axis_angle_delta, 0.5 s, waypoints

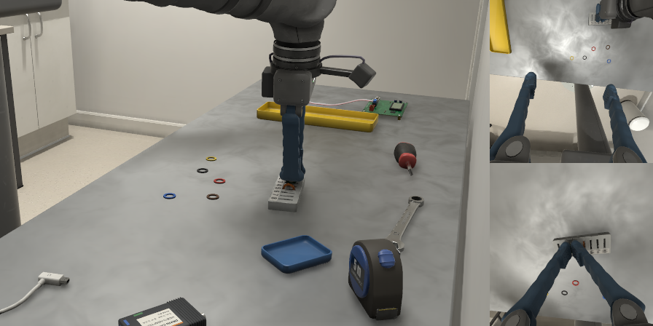R 539 94 34, -1 10 -99, 19 -98 -10, 1. L 378 172 288, 0 0 -100, 0 -100 0, 124. Camera 792 -717 353, -35 87 -34, 92 38 2

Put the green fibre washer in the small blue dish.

right position: 1.9 -5.1 3.8; rotation: 0.52 0.11 -0.85 4.7; gripper: 0.0
left position: 0.0 0.0 0.0
